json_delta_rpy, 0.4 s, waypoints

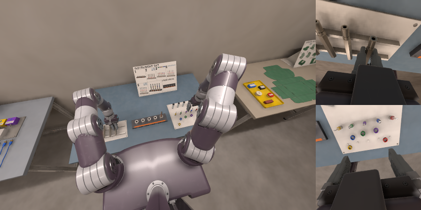R 359 -385 188, -1 0 -100, 2 -100 0, 94. L 399 259 37, -39 0 -92, -1 -100 1, 15. Base. Camera 12 -16 886, 53 -12 -84, -23 -97 0

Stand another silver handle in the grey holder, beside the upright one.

{"right": {"position": {"x": -0.4, "y": -0.5, "z": 0.0}}, "left": {"position": {"x": 6.3, "y": -77.0, "z": 60.2}, "rotation": {"roll": 0.2, "pitch": -25.7, "yaw": -8.1}, "grip": 0.00}, "base": {"forward": 0.1, "left": -0.1, "turn_left": 0.0}}
